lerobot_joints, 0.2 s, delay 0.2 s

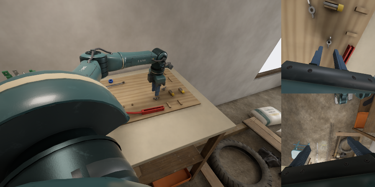R joints -4 119 19 109 122 -93 26, 357 -382 368, 0 0 -100, 0 100 0, 110. L joints 64 63 -71 67 -99 82 -14, 490 502 73, -1 0 -100, -29 -96 0, 32. Torso joints 419. Base. Head 54 40. Camera 79 69 556, 45 62 -64, 81 -58 0
{"right_j1.pos": -3.9, "right_j2.pos": 119.4, "right_j3.pos": 19.2, "right_j4.pos": 108.6, "right_j5.pos": 122.3, "right_j6.pos": -93.0, "right_j7.pos": 25.5, "right_grip.pos": 100, "left_j1.pos": 63.9, "left_j2.pos": 62.9, "left_j3.pos": -71.1, "left_j4.pos": 66.9, "left_j5.pos": -98.8, "left_j6.pos": 81.8, "left_j7.pos": -14.1, "left_grip.pos": 29, "t1.pos": 418.7, "forward.pos": 0.0, "left.pos": 0.0, "turn_left.pos": 0.0, "pan.pos": 54.4, "tilt.pos": 40.1}

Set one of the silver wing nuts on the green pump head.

{"right_j1.pos": -3.9, "right_j2.pos": 119.4, "right_j3.pos": 19.2, "right_j4.pos": 108.6, "right_j5.pos": 122.4, "right_j6.pos": -93.0, "right_j7.pos": 25.5, "right_grip.pos": 100, "left_j1.pos": 63.2, "left_j2.pos": 60.4, "left_j3.pos": -71.4, "left_j4.pos": 63.9, "left_j5.pos": -99.5, "left_j6.pos": 80.1, "left_j7.pos": -14.7, "left_grip.pos": 29, "t1.pos": 418.7, "forward.pos": 0.0, "left.pos": 0.0, "turn_left.pos": 0.0, "pan.pos": 54.3, "tilt.pos": 40.1}
